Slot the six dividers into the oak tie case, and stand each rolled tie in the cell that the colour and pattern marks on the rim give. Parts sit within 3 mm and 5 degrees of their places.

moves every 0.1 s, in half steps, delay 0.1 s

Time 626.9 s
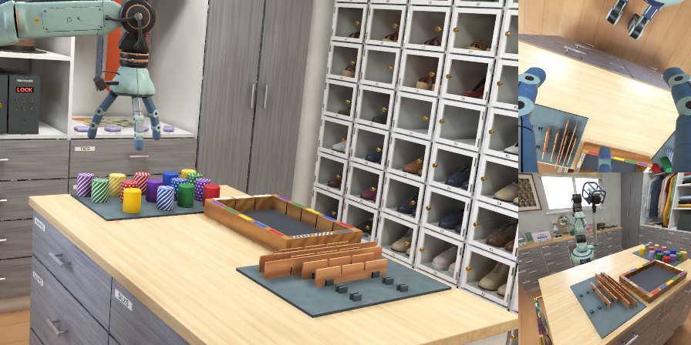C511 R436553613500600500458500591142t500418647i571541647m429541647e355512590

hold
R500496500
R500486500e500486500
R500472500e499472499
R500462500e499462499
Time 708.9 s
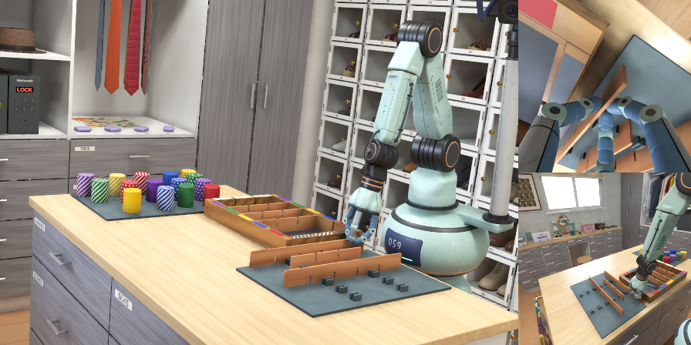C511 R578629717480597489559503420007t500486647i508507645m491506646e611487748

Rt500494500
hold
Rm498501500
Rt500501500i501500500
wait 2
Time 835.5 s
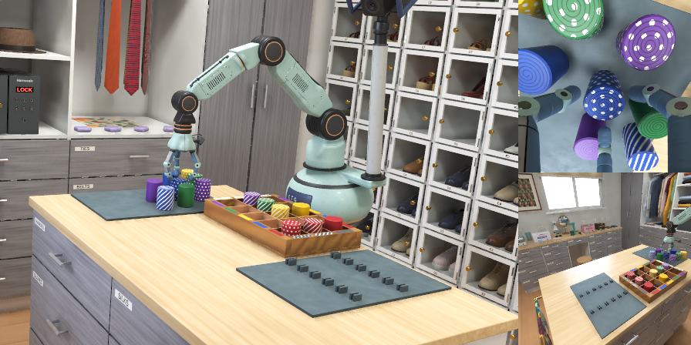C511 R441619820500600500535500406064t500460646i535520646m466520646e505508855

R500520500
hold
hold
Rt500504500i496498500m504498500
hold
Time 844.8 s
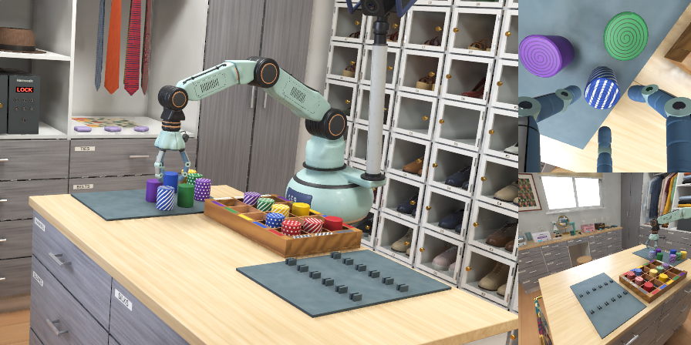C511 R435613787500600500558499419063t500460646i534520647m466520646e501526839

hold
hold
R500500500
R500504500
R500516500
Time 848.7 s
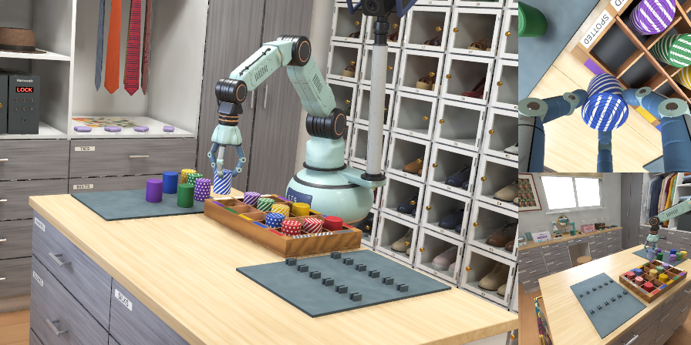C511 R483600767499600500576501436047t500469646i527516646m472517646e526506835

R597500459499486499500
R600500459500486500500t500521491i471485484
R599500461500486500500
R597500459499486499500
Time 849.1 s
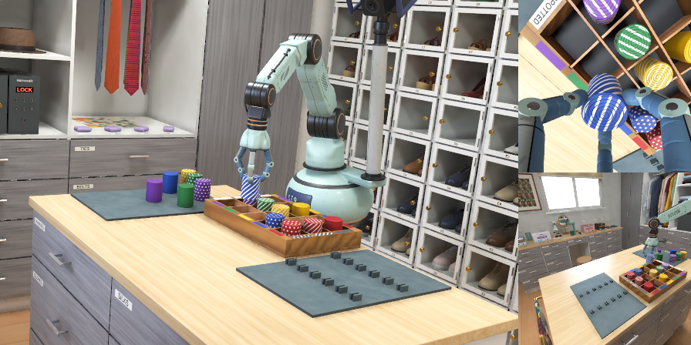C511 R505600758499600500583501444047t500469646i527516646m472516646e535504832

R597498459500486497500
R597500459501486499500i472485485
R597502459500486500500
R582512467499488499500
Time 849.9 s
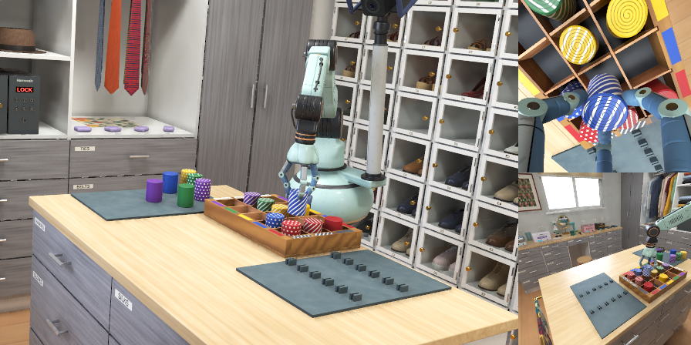C511 R538606744499600500591501459047t500469646i526516646m472516646e550507823

hold
hold
hold
R499522501
R499546501499500499500
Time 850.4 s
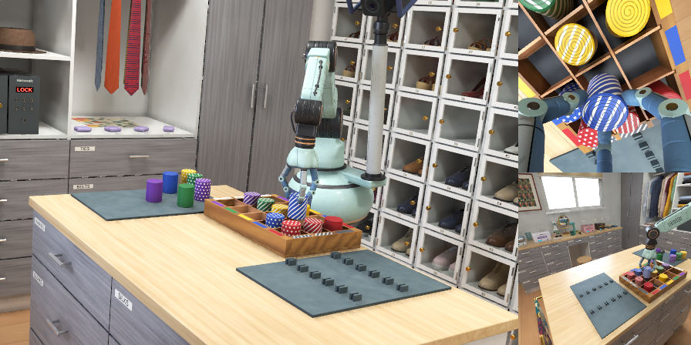C511 R538608744500600500591500458047t500469646i526516646m472516646e549508822

R499558501
R500554500
R500542500i473484485m529485485
R500524500t500516494i479488490m523488490
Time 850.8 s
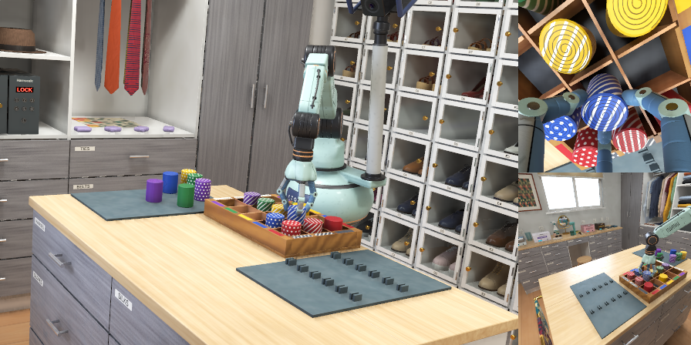C511 R538619744500600499591499458047t500469646i526516646m472516646e549512818

R499510501t500506499i492496498m508496498
Rt500499500i500501500m499500500
R500502500t500497500i502502500m497501500
Rt500495500i504502500m496502500
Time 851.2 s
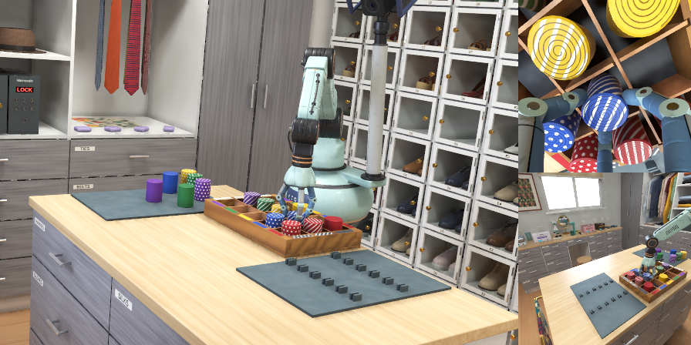C511 R538622744500600499591499458049t500468646i528517646m471517646e548513818

Rt500494500i505503500m496502500
Ri505502500
Rm499501500
hold
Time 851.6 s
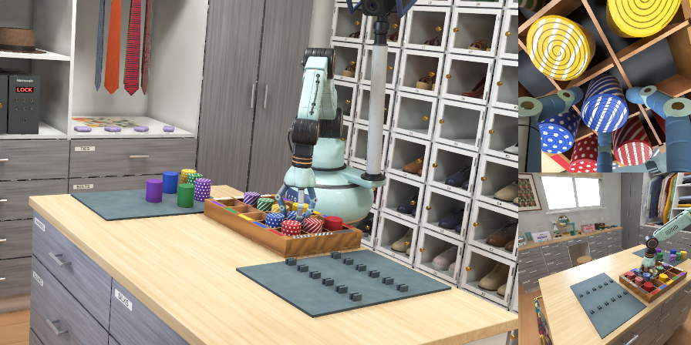C511 R538623744500600499591499458060t500462646i532519646m467519646e548514817

hold
R500474500t500499500m499500500
R497448503
R480438519
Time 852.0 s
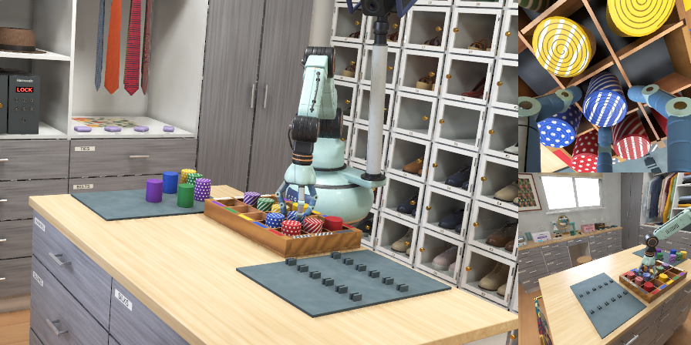C511 R538619744500600499591499458062t500461646i534520646m466520646e548513818

R459446538
R439466555
R426488565
R422500570
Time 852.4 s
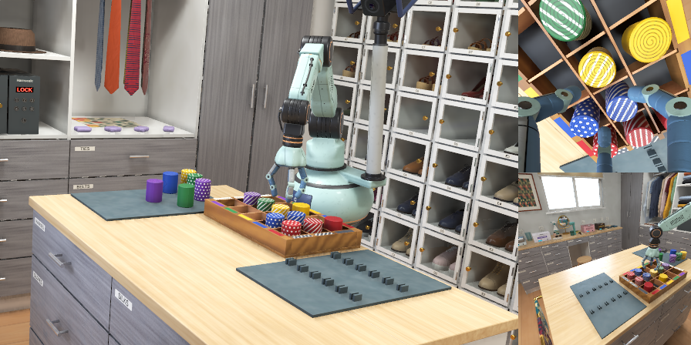C511 R528609754500600499591499458063t500460646i534520646m466520646e545504826

R421500571
R424500571
R425500570
R423500568
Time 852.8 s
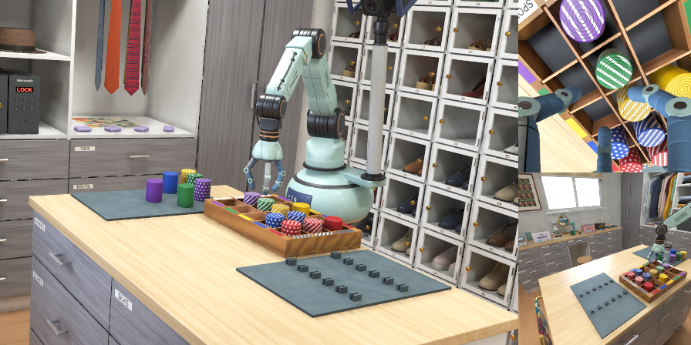C511 R511609769501600499591499458063t500460646i534520646m466520646e538499836

R423500568501500501500
R422500570
R421500571
R422500570
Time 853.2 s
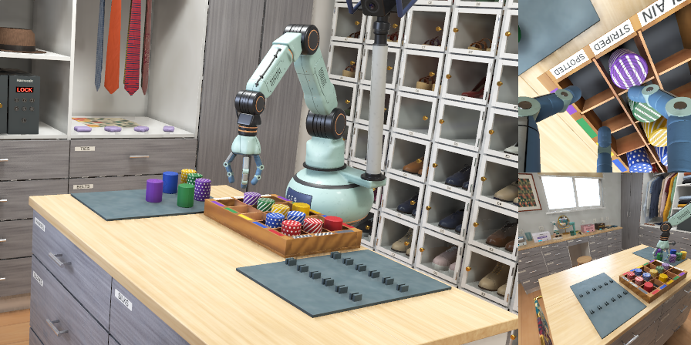C511 R496609783501600499591499459063t500460646i534520646m466520646e532496843

R423500568
R425500570
R424500571
R422500570
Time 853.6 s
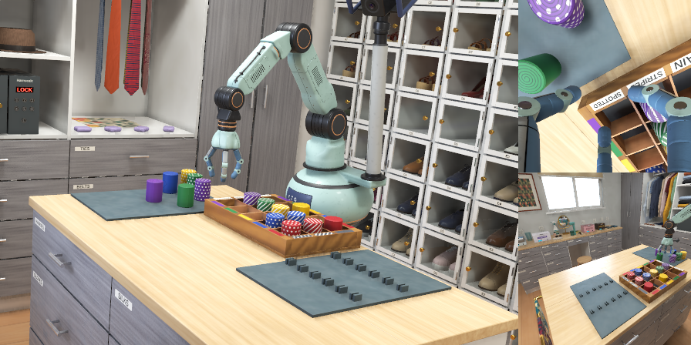C511 R477609801500600499591499459063t500460646i534520646m466520646e526495850

R423500568
R423500568
R423500568
R424500571
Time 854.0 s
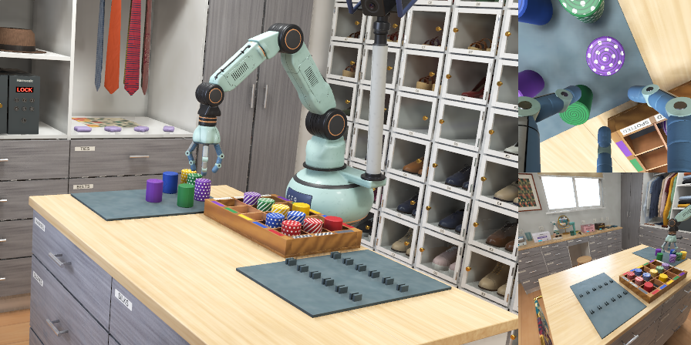C511 R460609816500600499591499459063t500460646i534520646m466520646e519497856

R422500570
R422500570501500501500
R422502570
R426506565
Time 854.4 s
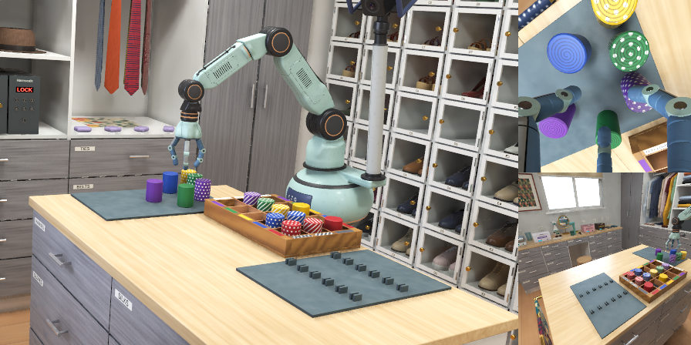C511 R443609831500600500591500459063t500460646i534520646m466520646e510500861

R434510559
R459522538
R482532516
R494522503
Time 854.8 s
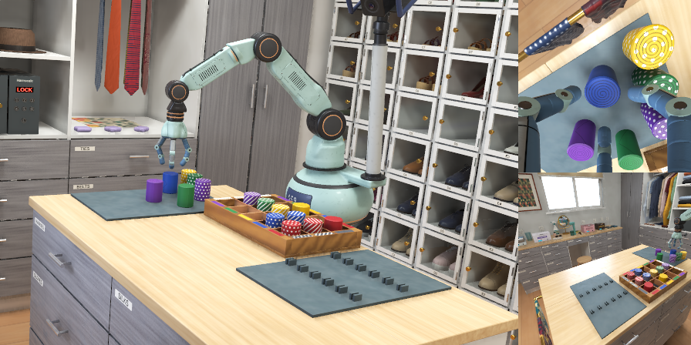C511 R431613842500600500591499459063t500460646i534520646m466520646e502506866

R499508501
hold
hold
R500514500
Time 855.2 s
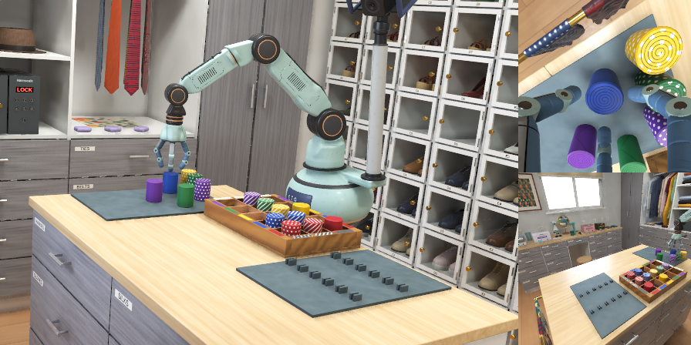C511 R430615843500600500591500459063t500460646i534520646m466520646e501507865

R500530500
R500536500
R500534500
R501520499
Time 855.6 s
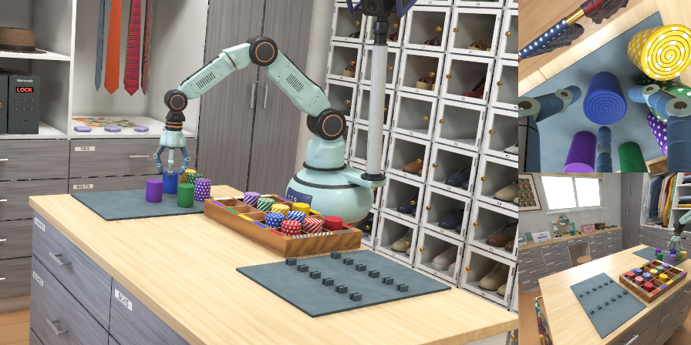C511 R430621843500600500591500459063t500460646i534520646m466520646e499510865

hold
hold
Rt500504500i496498500m504498500
hold
hold
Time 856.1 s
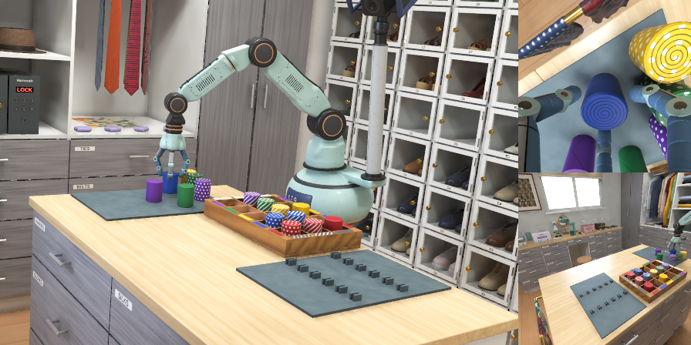C511 R431623842500600500591500459062t500461646i534520646m466519646e498511864

Rt500504500i496498500m504498500
Ri497498500m504498500
Rt500504500i497498500
Rt500499500i500499500m501500500
Rt500508498i489493497m511493497
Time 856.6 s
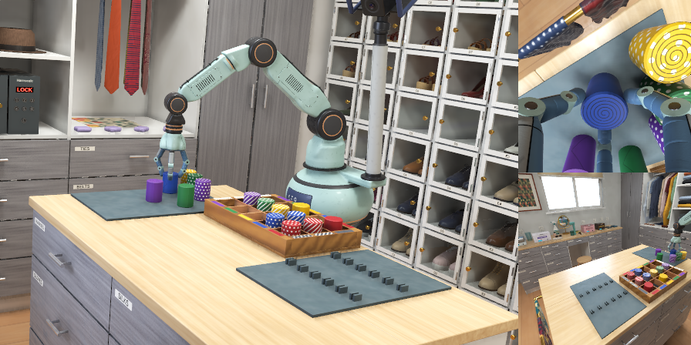C511 R431623842500600500591500459051t500466646i529517646m471517646e498511864

Rt500517494i478487490m522487490
Rt500524491i470484485m529483485
Ri472485485
Rt500523491m527484486
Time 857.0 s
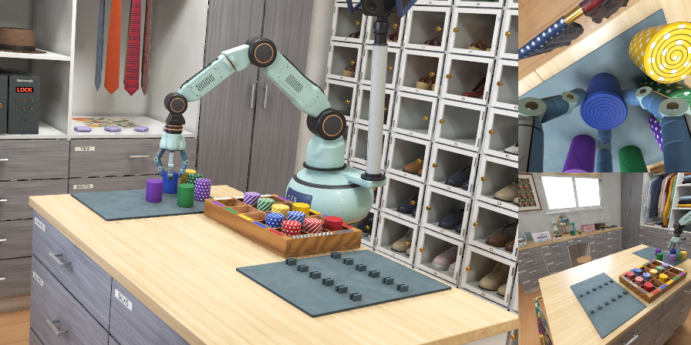C511 R431623842500600500591500459047t500467646i527515646m473516646e498511864

Ri473484486
hold
hold
R500472500
R500440500
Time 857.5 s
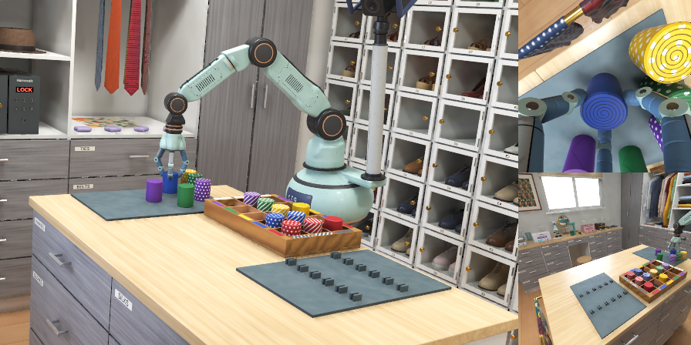C511 R431622842500600500591500459047t500468646i527516646m473516646e498511864

R500414500
R506404497
R532428477
R562458456
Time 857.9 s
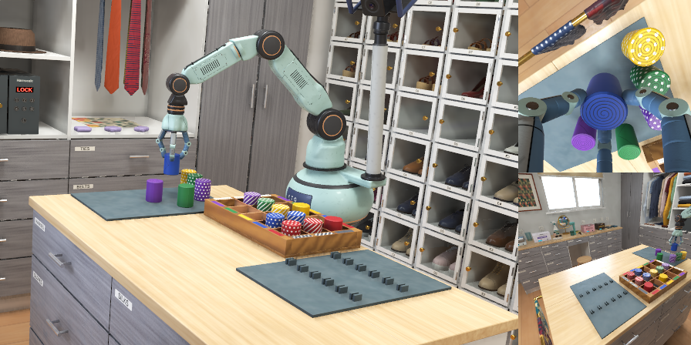C511 R432604842499600500591500458047t500468646i527516646m473516646e504503866

R581482442
R587494438
R591500437
R590500438
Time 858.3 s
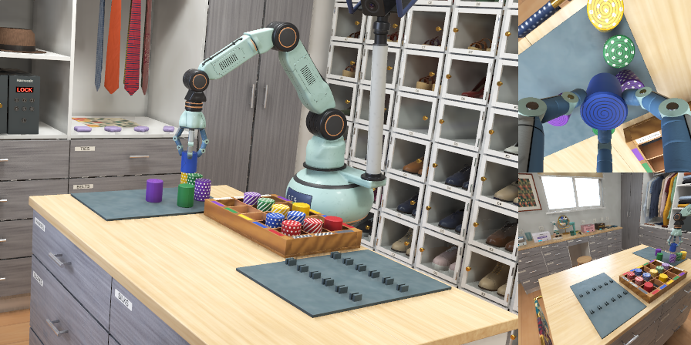C511 R450600829499600500591501459047t500468646i527516646m473516646e516495864

R590500438
R588500437
R588500437
R587500438
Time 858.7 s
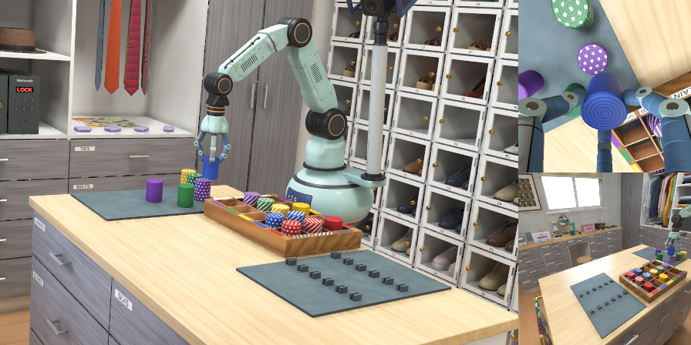C511 R469600815499600500591501459047t500468646i527516646m473516646e526491860

R590498438
R590498438
R588500437
R588500437
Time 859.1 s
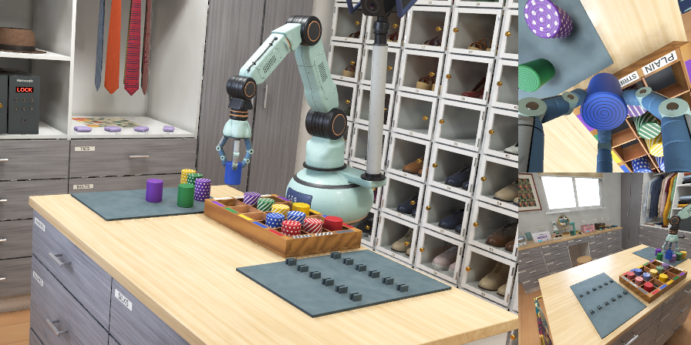C511 R489600801499600500591501459047t500468646i527516646m473516646e534488857

R588500437
R590500438
R590500438
R589500436
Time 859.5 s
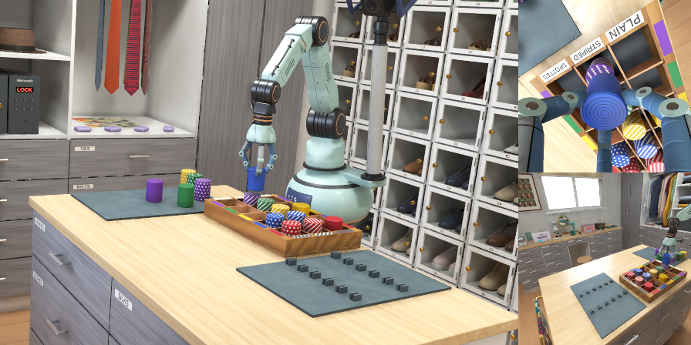C511 R506600789499600500591501459047t500468646i527516646m473516646e540488852

R589500436
R590500438
R590500438
R591500437
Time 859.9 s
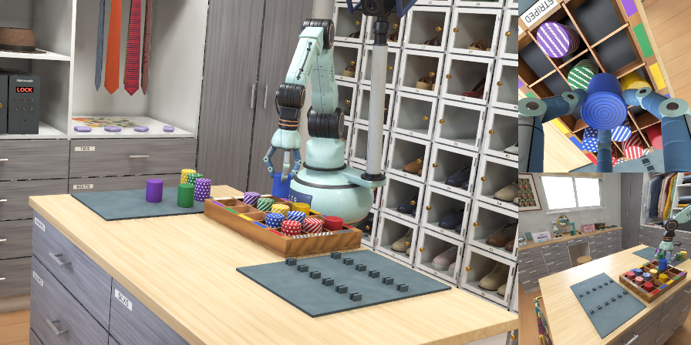C511 R529600773499600500591501459047t500468646i527516646m473516646e546490845

R588500437
R585502440
R576512447
R556522460
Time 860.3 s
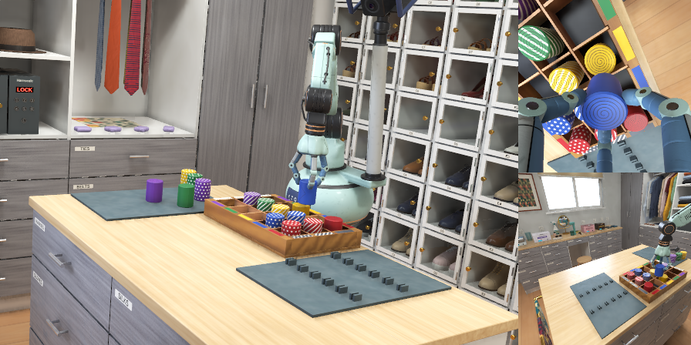C511 R548601760500600500591500459047t500468646i527516646m473516646e553495836

R532532477
R511536491500500500500
R501524499
R500508500m527483486
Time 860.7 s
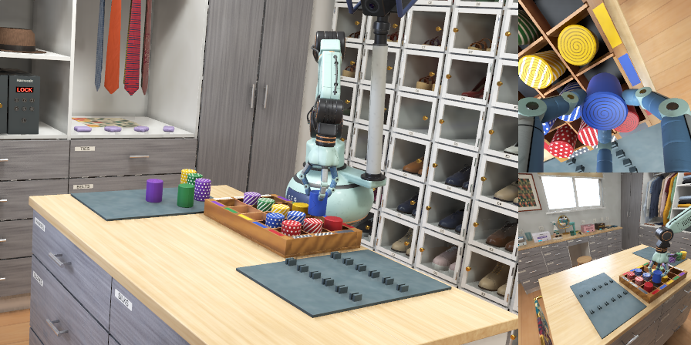C511 R554608755500600501591501459047t500468646i527516646m473516646e556499829

hold
hold
R500522500499500501500
R500546500
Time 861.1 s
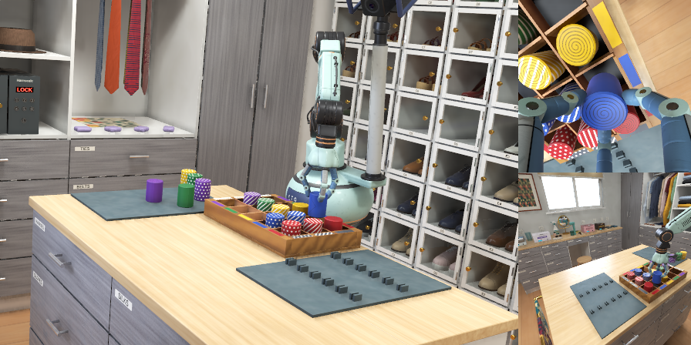C511 R554609755499600500591500458047t500468646i527516646m473515646e556500829

R500556500
R500554500499500501500
R500540500
R500524500t500518493i480487491m521487490
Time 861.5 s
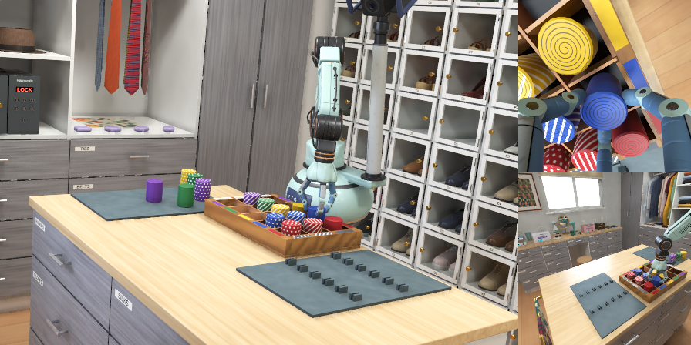C511 R554620755498600500591501459047t500468646i527516646m473515646e556504824

R500510500t500506498i493495498m507495498
Rt500499500i501500500m499500500
Rt500497500i503502500m497502500
Rt500496500i504502500m496502500
Ri503502500
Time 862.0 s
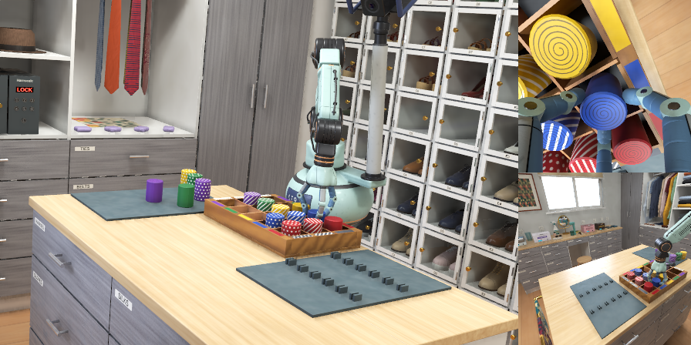C511 R554622755498600499591501459051t500465646i529516646m471516646e556505823

Ri503502500m498502500
Rt500499500m498502500
R500500500t500499500
Ri501501501
Ri501501501
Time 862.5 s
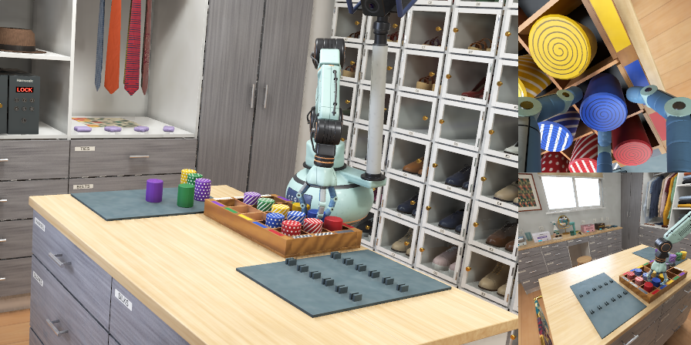C511 R554623755498600499591501459061t500462646i533520647m467519646e556505823

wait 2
R500472500t500498501i501500500m499501501
R497446503
R478438521500502500500
R455446543501506499500
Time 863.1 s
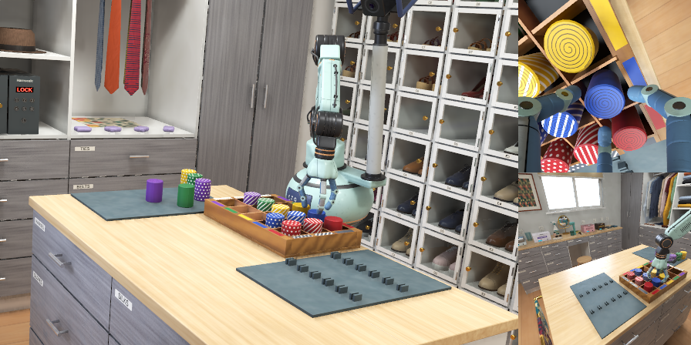C511 R554615756498600499591501458063t500460647i534520647m466520647e556503826

R436468561501510499500
R425488570501510501500
R424498571501510501500
R422500575500512500500
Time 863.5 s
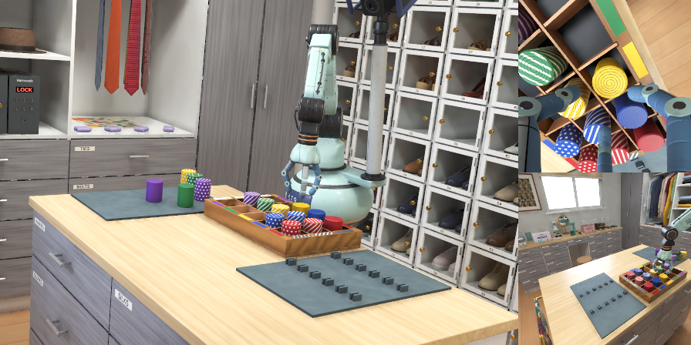C511 R539609770498600499588501452064t500460647i534520647m465520647e551495837

R422500575500510500500
R420500575501510501500
R421500574503512500500
R424500571501510499500
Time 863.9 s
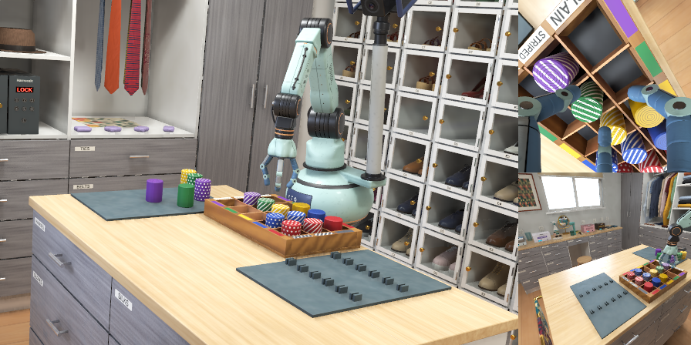C511 R522609786499600499584501445064t500460647i534520647m465520647e545490847

R421500574500510500500
R422500575501510501500
R422500575501512501500
R422500572501512501500
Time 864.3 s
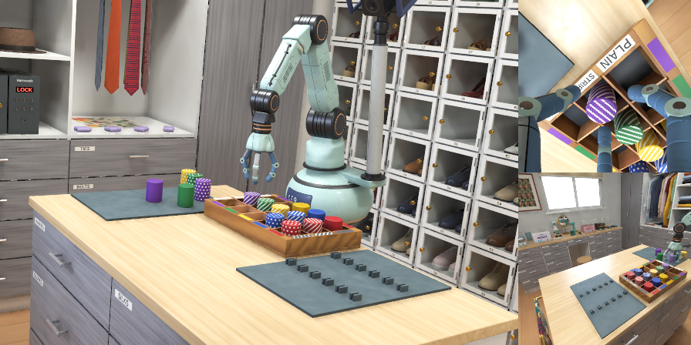C511 R505609803500600499579500439064t500460647i534520647m465520647e539487855

R419500573501510501500
R422500572501510501500
R422500575501512501500
R422500572501510501500
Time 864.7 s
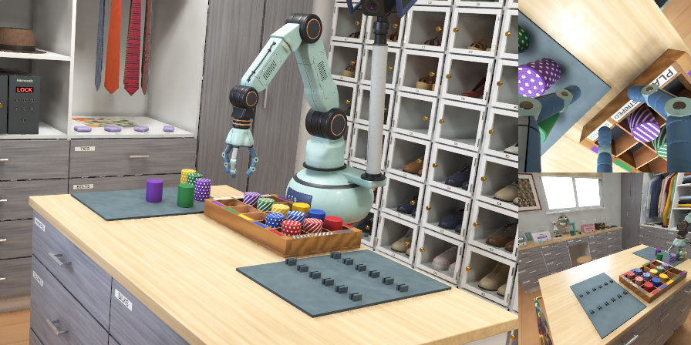C511 R487609819500600499573500432064t500460647i534520647m465520647e534487861

R422500572501510501500
R422500572501510501500
R421500574500510500500
R421502574500512500500
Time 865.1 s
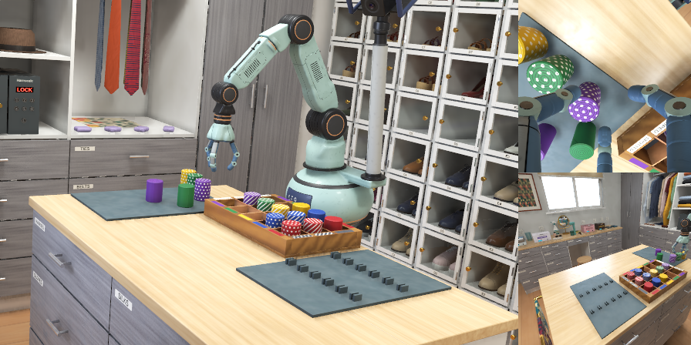C511 R470609836500600499568500427064t500460647i534520647m465520647e527488866

R422500572501512501500
R422502572503510500500
R425504570501510501500
R435510562501510501500
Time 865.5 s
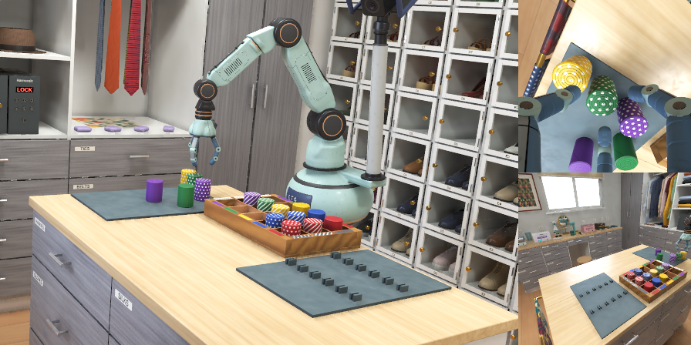C511 R453610852501600500562499421064t500460647i534520647m465520647e518492871

R458524540
R480534519
R493522505
R500508500
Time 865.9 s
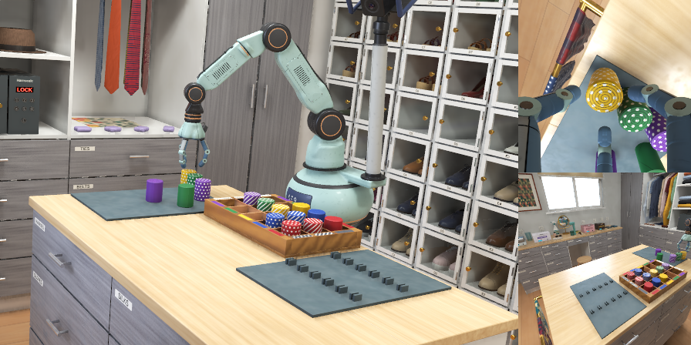C511 R445615860500600500559500419064t500460647i534520647m465520647e510497873

hold
hold
R500516500
R500532500500502500500
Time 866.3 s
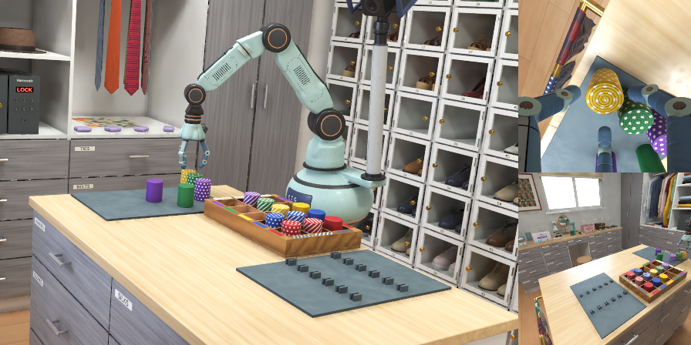C511 R445615860500600500559500419064t500460647i534520647m465520647e510497873

R501536499
R501532499
R501520501
hold
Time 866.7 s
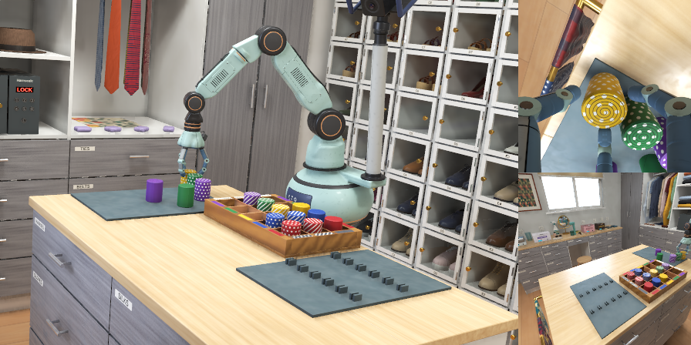C511 R445623860500600500558500419064t500460647i534520647m465520647e506500872

R500500500
Rt500506500i495497500m505497500
hold
Rt500506500m505497500
Rt500506500i495497500m505497500
